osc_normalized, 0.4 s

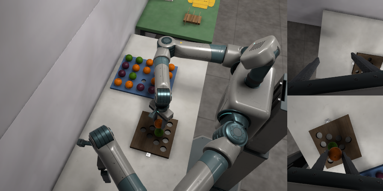R 398 144 916, 0 -1 -100, 92 -40 0, 53. L 502 505 1073, 0 0 -100, 41 -91 0, 128. Camera 244 782 2079, 21 -54 -81, -92 -40 2

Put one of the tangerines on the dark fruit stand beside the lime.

[-0.064, 0.272, -0.233, 0.000, 0.000, 0.000, 0.19, 0.000, 0.000, 0.000, 0.000, 0.000, 0.000, -1.00]
